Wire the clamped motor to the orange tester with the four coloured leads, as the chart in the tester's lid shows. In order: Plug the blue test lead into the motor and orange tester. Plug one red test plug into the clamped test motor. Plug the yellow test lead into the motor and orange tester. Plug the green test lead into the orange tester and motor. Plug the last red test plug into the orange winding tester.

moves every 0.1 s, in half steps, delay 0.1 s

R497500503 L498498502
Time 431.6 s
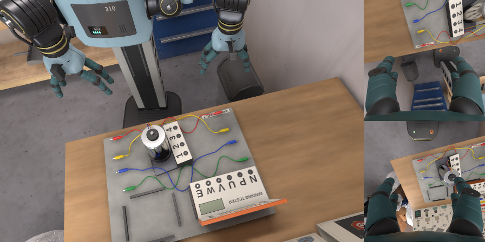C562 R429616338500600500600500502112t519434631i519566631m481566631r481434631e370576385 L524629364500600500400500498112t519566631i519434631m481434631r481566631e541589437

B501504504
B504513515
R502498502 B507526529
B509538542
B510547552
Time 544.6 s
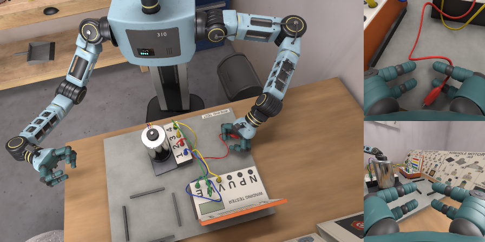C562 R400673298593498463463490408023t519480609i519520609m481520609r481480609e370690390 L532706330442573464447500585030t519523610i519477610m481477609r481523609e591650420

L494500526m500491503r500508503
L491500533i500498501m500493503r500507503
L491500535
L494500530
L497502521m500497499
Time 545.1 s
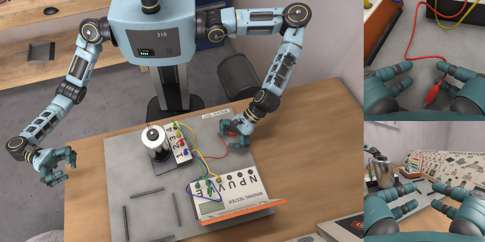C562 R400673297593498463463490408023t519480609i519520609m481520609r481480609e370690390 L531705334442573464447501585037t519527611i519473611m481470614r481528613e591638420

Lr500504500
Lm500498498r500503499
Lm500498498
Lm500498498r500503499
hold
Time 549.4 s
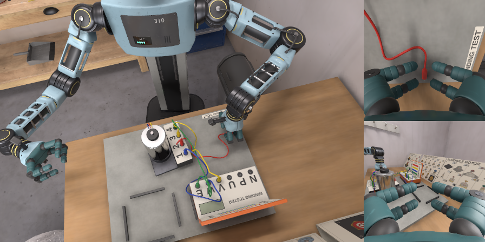C562 R400658297593498463463490408023t519480609i519520609m481520609r481480609e370675390 L534704343495600500479499598018t519518608i519483608m481484607r481516607e584650403

L500530502t500501502i500497503m500497503r500503503
L500522502
L498514502t500502502
hold
L500502502
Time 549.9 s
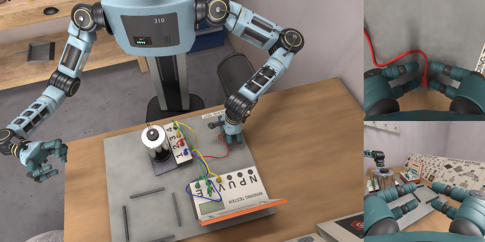C562 R400658297593498463463490408023t519480609i519520609m481520609r481480609e370675390 L534709343496600499478500598018t519517609i519483609m481483609r481517608e584651403

hold
Lt500495500i500505500m500505500r500495500
hold
Lt500495500i500505500m500505500
Lt500499499i500502499m500502499r500498499
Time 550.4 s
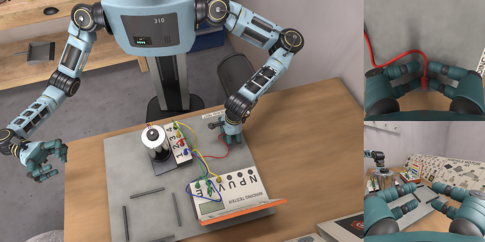C562 R400658297593498463463490408023t519480609i519520609m481520609r481480609e370675390 L534709343496600499478501598010t519513609i519487609m481487609r481513609e584651403

Lt500498498i500505497m500505497r500495497
L498500502t500496497i500507495m500507495r500493495
L498502500t500497498i500505496
L498506500t500497499i500504498m500507496r500493496
L498508500t500502503i500496504m500501501r500499502
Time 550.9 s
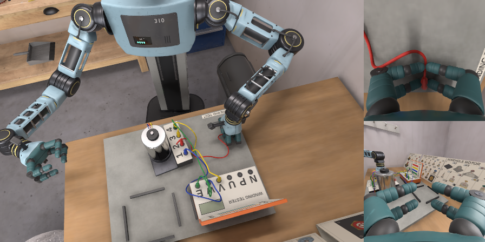C562 R400658297593498463463490408023t519480609i519520609m481520609r481480609e370675390 L533710342496600499478501598000t519509606i519493605m481488608r481512608e584651403

hold
L500506502m500501501
hold
L500506502t500495500i500505501m500501500r500499500
Li500505500
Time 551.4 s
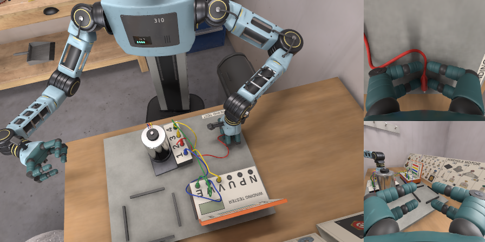C562 R400658298593498463463490408023t519480609i519520609m481520609r481480609e370675390 L533710342496600498478501598006t519511609i519489609m481487610r481513609e584652403

Lt500495500i500505500
Lt500495500i500505500
Lt500494500i500506500
Lt500499499i500506499m500501500
Lt500496496i500505495m500505497r500495497
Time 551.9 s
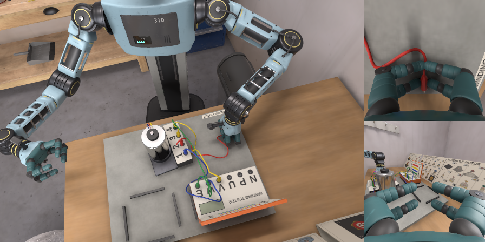C562 R400658298593498463463490408023t519480609i519520609m481520609r481480609e370675390 L533710343496600498479501598000t519506611i519494611m481487610r481513610e584652403

Lt500491492i500512488m500513491r500488491
Lt500487489i500517483m500518486r500482486
Lt500486489i500518482m500519485r500482485
Lt500487489m500518485
hold
hold
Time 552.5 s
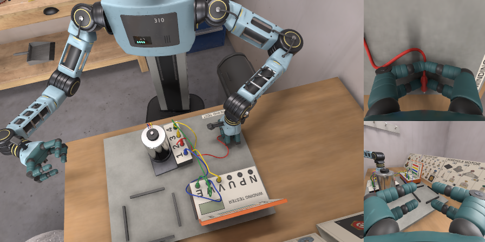C562 R400658298593498463463490408023t519480609i519520609m481520609r481480609e370675390 L533711343496600498478501598000t519506609i519496609m481489608r481511608e584652403

L502496500
L502486500500500502500
L500466500497498507500
L500446502493496514500
L500434498487492523500
L500430492483490533500
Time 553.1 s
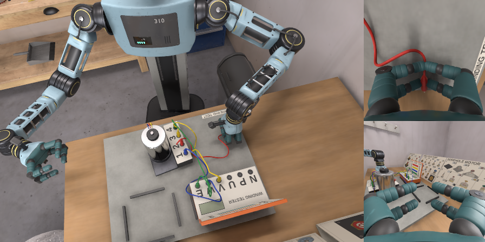C562 R400658297593498463463490408023t519480609i519520609m481520609r481480609e370675390 L533706342493600497477501597000t519506609i519496609m481489608r481511608e585650404

L499438478482488537500
L498444466480488539500
L499452451480488539500
L500456445479488542500
L499460441479486542500
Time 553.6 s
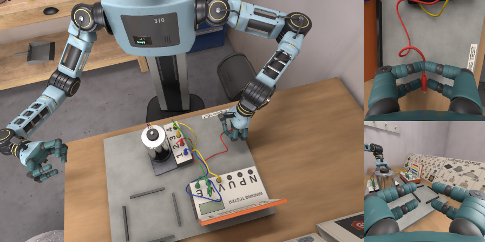C562 R400658297593498463463490408023t519480609i519520609m481520609r481480609e370675390 L532692335466592481467508594000t519506609i519496609m481489608r481511608e590641412

L501462440478486540500
L501464440478486540500
L501468440478488540500
L500472438478488540500
L500474436478488540500
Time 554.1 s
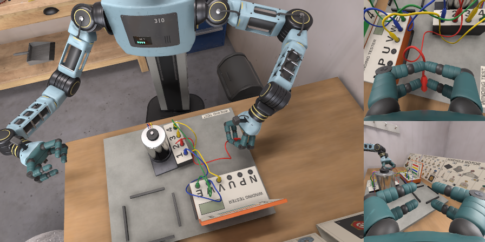C562 R400658297593498463463490408023t519480609i519520609m481520609r481480609e370675390 L532684322444574463456511589000t519506609i519496609m481489608r481511608e590641413

L500478436478486540500
L500482436478486540500
L500486438478486540500e488534482
L500490438478486540500e483544479
L497492441476486540500
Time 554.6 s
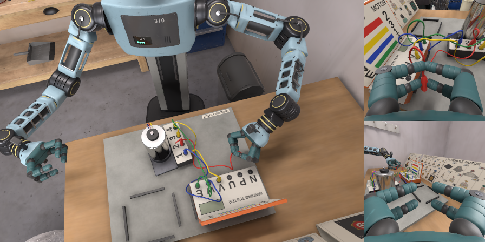C562 R400658297593499463463490408023t519480609i519520609m481520609r481480609e370675390 L532680309431552450446509584000t519506609i519496609m481489608r481511608e588646411

L490498445478486540500
L481506453478486540500
L475510463478486540500
L475514473478486538500e449596499
L482514484479486535500e442598507
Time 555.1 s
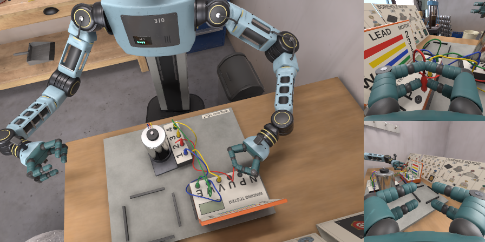C562 R400658297593499463463490408023t519480609i519520609m481520609r481480609e370675390 L529679296426518436435504576000t519506609i519496609m481489608r481511608e580663407

L490512492484488528500e447584510
L498508498488492521500e457560510
L500504502e474534504
L500502502497498507500
hold
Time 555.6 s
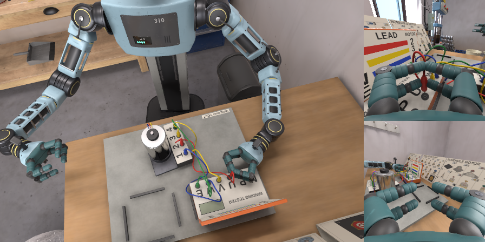C562 R400658297593499463463490408023t519480609i519520609m481520609r481480609e370674390 L528680294428500430430500572000t519506609i519496609m481489608r481511608e573674409

hold
hold
hold
hold
hold
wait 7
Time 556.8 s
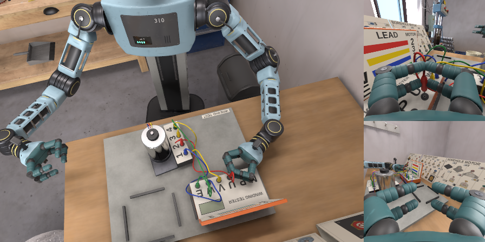C562 R400658297593498463463490408023t519480609i519520609m481520609r481480609e370675390 L528680294429499430430499571000t519506609i519496609m481489608r481511608e572675409

hold
hold
hold
hold
hold
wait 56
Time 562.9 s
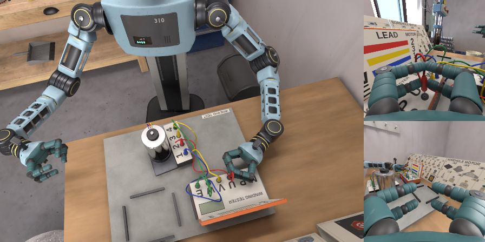C562 R400658297593498463463490408023t519480609i519520609m481520609r481480609e370675390 L528680294429499430430499571000t519506609i519496609m481489608r481511608e572675409

hold
hold
hold
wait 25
L497504505506500488500
L497510507510500481500
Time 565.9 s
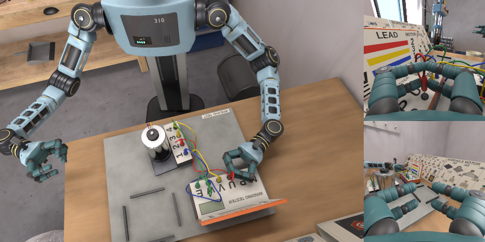C562 R400658297593498463463490408023t519480609i519520609m481520609r481480609e370675390 L528681294429500430430500571000t519506609i519496609m481489608r481511608e573675409

L495514505508500482500
L497512503
L498508500
hold
hold
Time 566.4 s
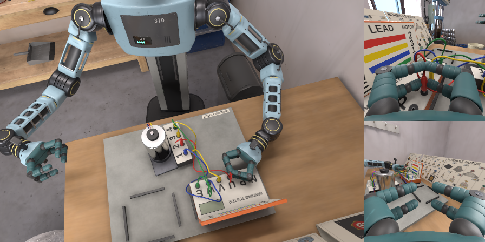C562 R400658297593498463463490408023t519480609i519520609m481520609r481480609e370675390 L527683294429509430430503571000t519506609i519496609m481489608r481511608e575672409

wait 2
L498500500
L496502499
L493508497
L493512497
hold
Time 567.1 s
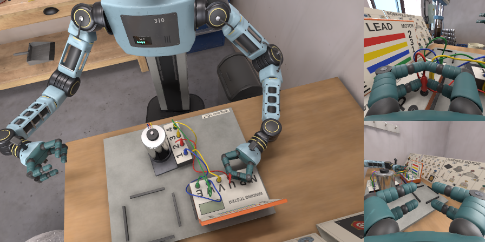C562 R400658297593498463463490408023t519480609i519520609m481520609r481480609e370675390 L526684293429509430430503572000t519506609i519496609m481489608r481511608e575672408

L498504500
hold
hold
L498506500
L498508500
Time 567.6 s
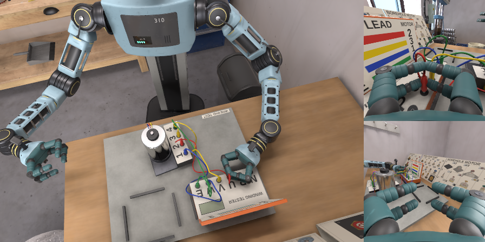C562 R400658298593498463463490408023t519480609i519520609m481520609r481480609e370675390 L526685293429509430430503571000t519506609i519496609m481489608r481511608e574673408

L498508502
hold
hold
hold
hold
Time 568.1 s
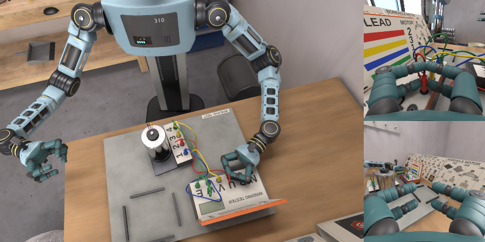C562 R400658298593498463463490408023t519480609i519520609m481520609r481480609e370675390 L526686293429509430430503571000t519506609i519496609m481489608r481511608e574674408

L500504502
L500506502
L498512502
L498516500
L498520500
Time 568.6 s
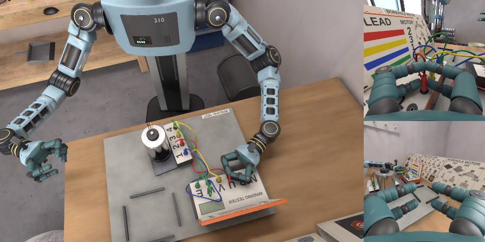C562 R400658298593498463463490408023t519480609i519520609m481520609r481480609e370674390 L526687293429509430430503571000t519506609i519496609m481489608r481511608e573674407

L498524500
L498524500
L498520500
hold
hold
